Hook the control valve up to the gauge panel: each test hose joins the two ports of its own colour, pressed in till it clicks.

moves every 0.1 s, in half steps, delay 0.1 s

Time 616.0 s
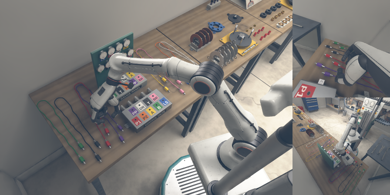C555 R461752385519594471417500445020t524538655i524596656m509562606r486558593l470556585e561657379

R484520489492504495500
R498508497
hold
hold
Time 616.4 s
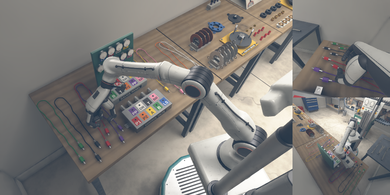C555 R458756382523591466416501446020t524538655i524596656m509562606r486558593l470556585e555665381

R506516491t500502500i500499500
R510534486t500506500i500495500
R511542484
R511538484t500503500i500495500
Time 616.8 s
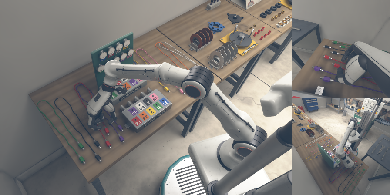C555 R459761381522591465415500447015t524542655i524593657m509562605r486558593l470556585e555665380

R510528486i501495500
R507514493t500501500i501495500
R502504496t500502500i501495500
Rt500503500i500495500
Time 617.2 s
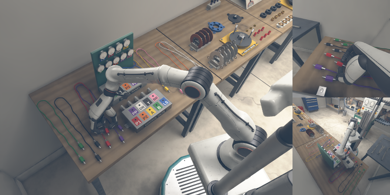C555 R460766379522591465415500447010t524544655i525588657m509562605r486558593l470556585e554665380

Rt500504500i500495500
Rt500504500i500495500
R504498500t500504500i501494500
Rt500500499i500498499
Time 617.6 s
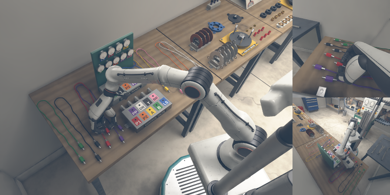C555 R460766378522591465415500447003t524548655i525583658m509562605r486558593l470556585e554665380

Rt501504498i501495497m500500498r500500499l501500498
Ri501495497m500500497r500500498l501500497
R502498499m500500497r500500497
hold
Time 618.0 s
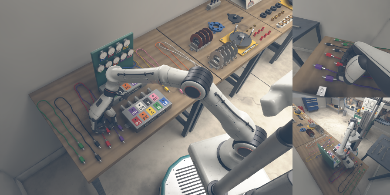C555 R460766379522591465415500447002t524548655i526581657m509562603r486557592l470556583e555665380

Rm500500499l500500499
R502494499m500500499
R502486499
R508470502502500503500
R516456507507498507500t500505498i500496498m500500499r500500499
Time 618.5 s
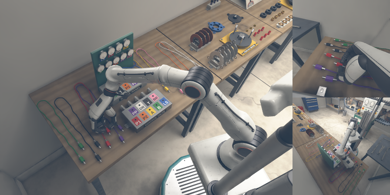C555 R460765379522591465415500447002t524549655i526580656m509562601r486557590l470556582e555665380

R531446516515494517500
R546446525522492524500t501506498i501494498m500500499r500501498l500501499
R560450540530488533500t501507497m500500499l500501498
R563456552536484539500i501493497m500500498
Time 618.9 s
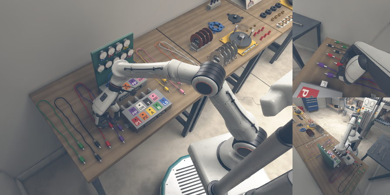C555 R465756383512596476417496444001t524549655i526580657m509562600r486558589l470556581e565653376

R554462563537484540500t501508497i502492496
R539466574537484540500t501509497i502491496r500500499
R531468584538484542500t501509496i502491495m500500499l501500499
R525468588540484541500
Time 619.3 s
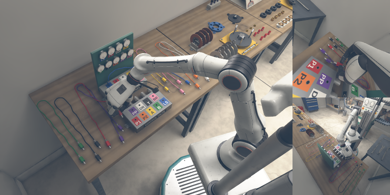C555 R475747398482598502427488433000t525549655i527580657m509562599r486558588l469557580e583640371

R521468591540484541500t501510495i501490494m500500499r500500499
R519472587540484541500
R514474590540484541500t501512495i502489494m500500499r499501499l500500499
R504476589540484541500
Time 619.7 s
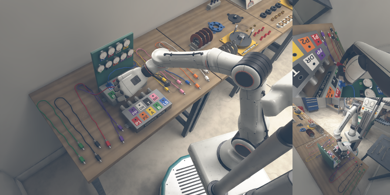C555 R478740419450583525440488421000t525549655i526580657m509562598r486558587l470557579e592636371

R490482586538484542500t501513494i502487493m500500499r500501499
R478488585538486542500
R467498580536488539500
R463508568530488533500t502514493i503486492m500500499r500500499l501501499
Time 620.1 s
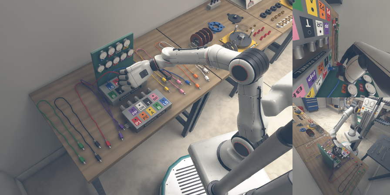C555 R474734439425554538452494412000t524550655i526580657m509562597r486559586l469557578e591640380

R464516548521492522500
R471520532514496515500t501515493i503485491m500500499r499500498
R481514514t501516492i503484490m500500499l500500499
R490510504
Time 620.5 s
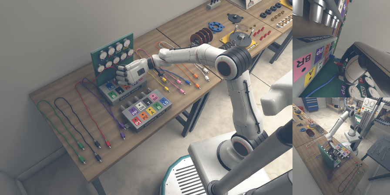C555 R467736450415534539458501409000t525550655i526580657m509562596r486559585l470558577e584649391

R497504499t502518491i504483490m500501498r500501499l500500499
Rt502517492i503483491m500501497r500501498l501501498
Rt501513494i499487493m500501496r500501497l501501497
Rm500501496r500501497l500501497
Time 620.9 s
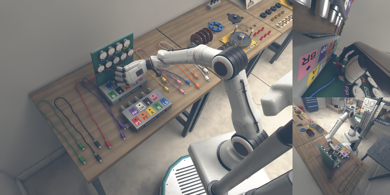C555 R464738452414532540459502409000t524550655i531579657m509563593r486559583l469558576e583650392

Rr500501497l500501498
Ri502486492r500501498
hold
hold
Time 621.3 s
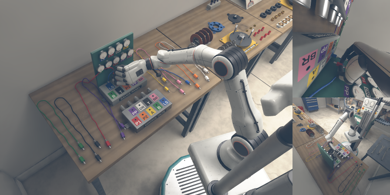C555 R464738452414532540459502409001t524550655i526580658m509564589r486560580l469559572e583650392

R503504498501500502500
R503514498500500504500
R503522498499500506500
R504526500499500506500
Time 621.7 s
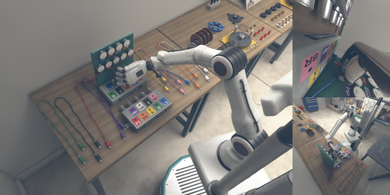C555 R464740451413531540459501409001t524550655i526580658m509564589r486561580l469559572e582651393

R504518500
R503506498499500503500
hold
R503498498
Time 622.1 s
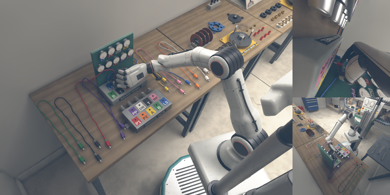C555 R464744452413528539459499409001t524550655i526580658m509564589r486561580l469559572e581653395

hold
R503500498502500499500
R502502496505500497500
R502506496
R503510498
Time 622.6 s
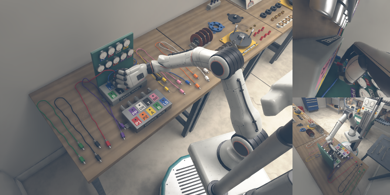C555 R465744451413529540459501409001t524550655i526580658m509564589r486561580l469559572e581653395

R506514499
R506516499
R505516497t503516493i503484491
Rt504519491i504481489
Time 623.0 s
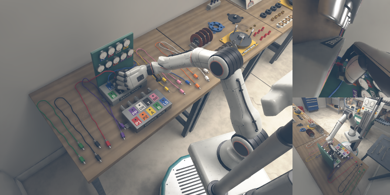C555 R465747451413528540459502409001t523550655i526580658m509564589r486561580l469559572e580654396

R503506498t504521489i504479487
Rt505524488i505477485
Rt505527485i505474482
Ri505473482
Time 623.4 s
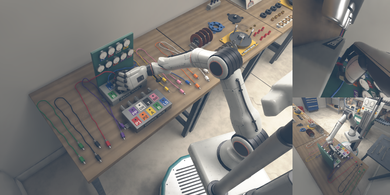C555 R465748451413528540459502409000t523551655i527580658m509564589r486561580l469559572e580654396

R503508498
R504512500
R506518501
R506524501
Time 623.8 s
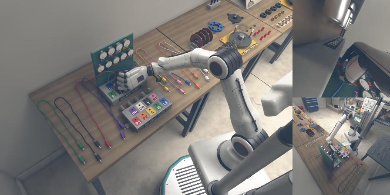C555 R465748451413528540459502409000t522551655i526580658m509564589r486561580l469559572e580655396

R506528501
R507532503499500498500
R507530503
hold
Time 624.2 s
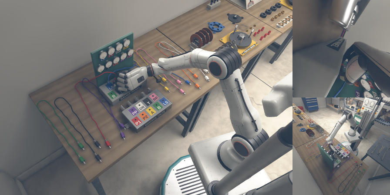C555 R465750451413528540459502409000t520551654i525581658m509564589r486561580l469559572e580656397

hold
R507516500t505519491i504480488
R509510499t501506498i501494497
R517500494t500499500i499500500
R530486491t500498500i499501500
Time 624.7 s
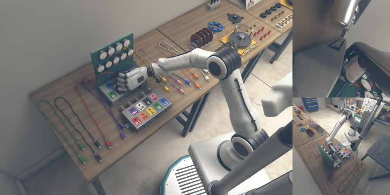C555 R466750451413528540459501409000t520551655i526581659m509564589r486561580l469559572e580656397

R551470494499500494500t500498499i500501499
R571464500494502487500t501497500i500503499m500499502r500499501l500499501
R587468514488504477500t502492500i499509499m500499507r500500505l501497504
R599472526483506468500t503487502i499512498m500499508r500498505l501497508
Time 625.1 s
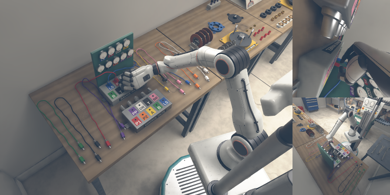C555 R476746451415534540458502409004t520549655i525583658m509564590r486560580l469559573e586649393

R608472536478508462500t502490501m500500509r500498509l500500505
R614476542478508457500t502496499m499500508l500500503
R616478543477508455500m499499506r500499507l501500502
R619482543477508455500m500499504r500500503l501500502
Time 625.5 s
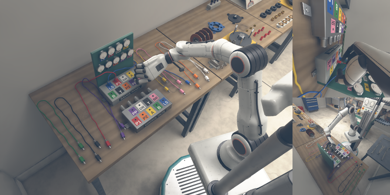C555 R499742457429560537454500411021t523537655i524595657m509563601r486558590l469557579e597642389

R617486544477510455500r500500502l500500502
R616492545479510454500r500500501l500500502
R617496544479508454500l500500502
R619498543479508454500l501500502
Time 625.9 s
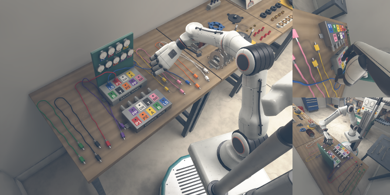C555 R525741467454584529449501414020t524538654i524596657m509562605r486557593l469557582e602642391

R619500543479510454500l501499501
R617504544479510454500l501499501
R616512543478510457500
R619518543477510455500
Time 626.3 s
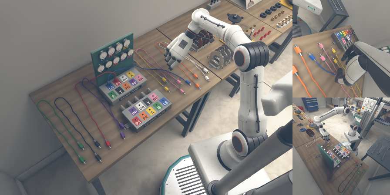C555 R552742475485598515445504417020t524538654i524596657m509562605r486557594l470556584e603649401

R616522543479508454500
R614526542479508454500
R612532539480508456500
R602534535482506460500
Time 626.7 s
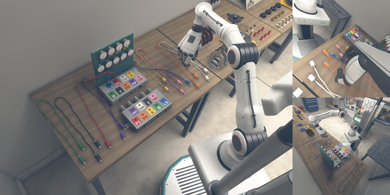C555 R579746484516599498441508420020t524538654i524596657m509562605r486557594l470556584e604663416

R581534527487504468500
R559532519492504476500
R534524509496502486500
R515516502
